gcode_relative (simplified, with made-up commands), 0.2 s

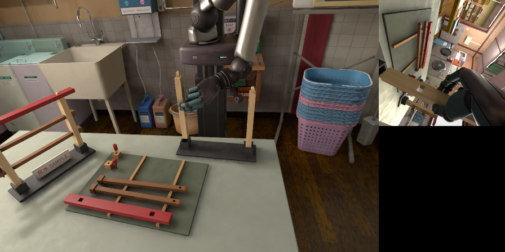R 421 -22 207, -1 -94 -35, 100 0 -3, 25, tips 16 27 125, 21 67 126, 3 68 126, -10 40 66, -22 39 60. Base. Camera 1118 176 590, -81 -22 -55, -21 97 -8

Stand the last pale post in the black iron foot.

G91 G1 X-0.4 Y-1.1 Z-4.3 A-0.3 B0.1 C-0.3 S10.0
